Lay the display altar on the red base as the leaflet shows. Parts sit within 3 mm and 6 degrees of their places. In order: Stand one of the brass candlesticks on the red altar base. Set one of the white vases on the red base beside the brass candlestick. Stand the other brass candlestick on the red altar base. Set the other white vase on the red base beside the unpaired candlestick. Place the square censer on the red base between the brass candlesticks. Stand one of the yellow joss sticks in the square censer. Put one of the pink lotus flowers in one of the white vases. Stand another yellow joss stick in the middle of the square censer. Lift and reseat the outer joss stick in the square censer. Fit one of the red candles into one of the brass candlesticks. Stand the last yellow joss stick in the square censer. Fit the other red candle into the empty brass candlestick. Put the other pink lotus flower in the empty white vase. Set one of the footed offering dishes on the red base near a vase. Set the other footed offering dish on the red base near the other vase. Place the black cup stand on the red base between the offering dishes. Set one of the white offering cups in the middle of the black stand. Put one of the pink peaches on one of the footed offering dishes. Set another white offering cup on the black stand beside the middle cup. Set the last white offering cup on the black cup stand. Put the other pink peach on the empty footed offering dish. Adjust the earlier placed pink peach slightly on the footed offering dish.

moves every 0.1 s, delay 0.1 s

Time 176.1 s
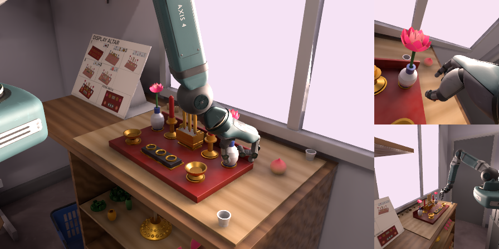C525 R543602426504596527600495502028t515517624i515577625m506543574e482473397

R550501509508508498500
R548502515507507498500
R547503520507506498500
R545503525507504498500
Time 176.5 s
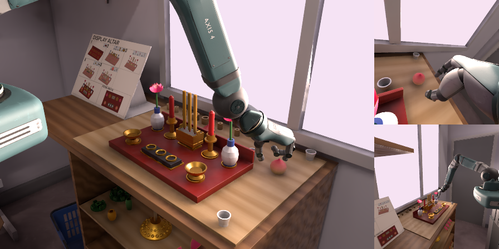C525 R565602432510592537599494489028t515517624i515577625m506543574e487484398

R542504528506503498500
R540505531505502499500
R538506533505501499500
R535508535504500498500
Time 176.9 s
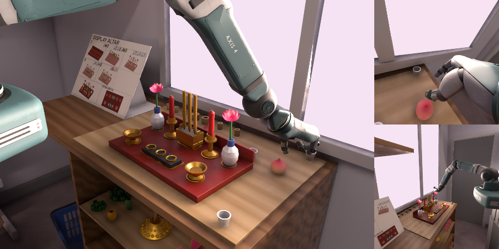C525 R584604445513589544598494484028t515517624i515577625m506543574e491500403

R532510535503499499500
R524511527503499499500
R514512518
R506508509
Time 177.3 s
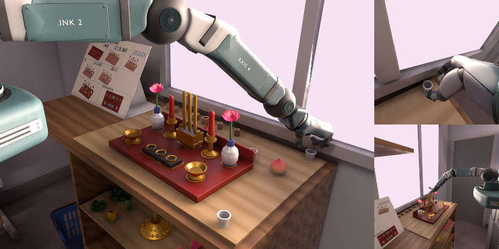C525 R596608458513587548599494484028t515517624i515577625m506543574e491520406

hold
R500500501
hold
R499501500
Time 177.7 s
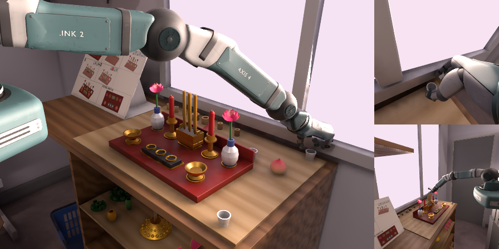C525 R597610459514586548599493484028t515517624i515577625m506543574e491522406

R499506500
R498512501t500504500i500497500
R498514501t500503500i500498500
R500512501
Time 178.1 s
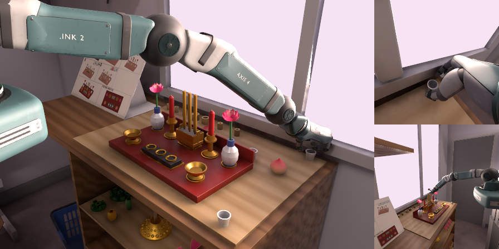C525 R596614459514586548599493484025t515519624i515575625m506543574e491526406

R500508500t500502500i500498500
hold
Rt500503500i500498500
hold
Rt500504500i500496500
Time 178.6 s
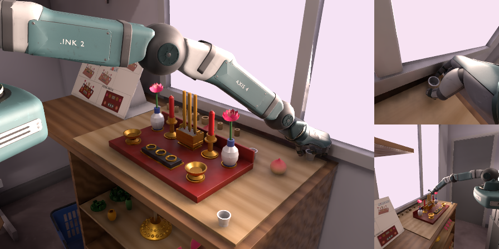C525 R596616459514586548599493484021t516522624i515573625m506543574e490529406

Rt500504500
Rt500504500i500496500
Rt499504500i499496500
Rt499504500i499496500
Rt500504500i500496500
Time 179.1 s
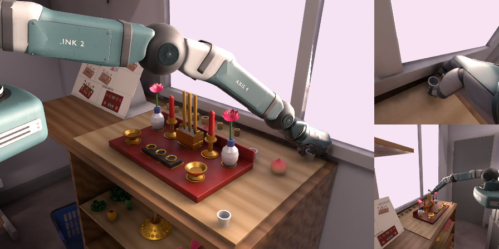C525 R596616459514586548599493484014t515527624i515568625m506543574e491529406

Rt500500499i500499500
Rt501504499i501496499
Rt501508498i501492498m500500497
R500499500t501509498i501491498
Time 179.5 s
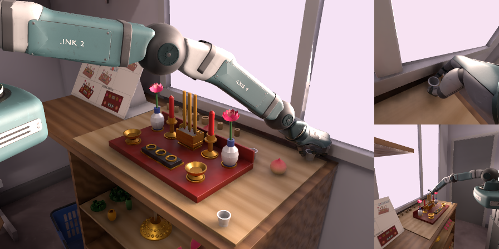C525 R596616459514586548599493484012t515528624i515566625m506543574e490529406

R500494500m500500497
R500488500m500500497
R500486500m500500497
R500487500m500500497
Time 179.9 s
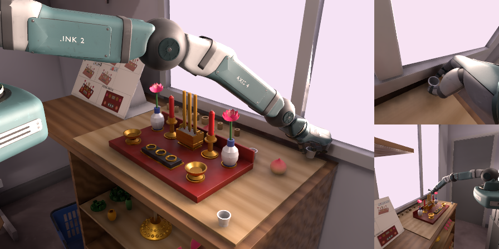C525 R596613459514586548599493484011t515529624i515566625m506543570e491524406

R500492500
R500496500m500500497
hold
Rm500500497
